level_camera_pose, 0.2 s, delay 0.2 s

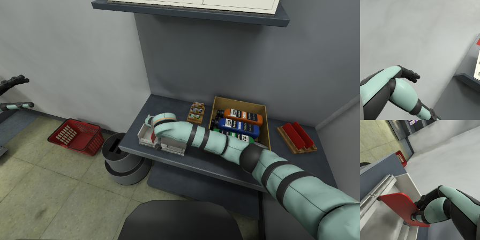R -108 520 370, 15 91 39, -86 -8 51, 0, tips 13 33 105, 23 41 105, 4 46 105. L -414 244 288, 81 2 58, 56 22 -80, 81, tips 13 10 103, 18 -89 104, 3 -89 105. Base. Head 1 48. Camera 1420, 0 79 62, 100 0 0
R473630343515591539414492551000t500500500i500500500m500500500 L397561322581502558556522420081t500500500i500500500m500500500 B500500500 E500500

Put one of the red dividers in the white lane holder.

R473630343516591539414493551000t506521492i494490495m499495497
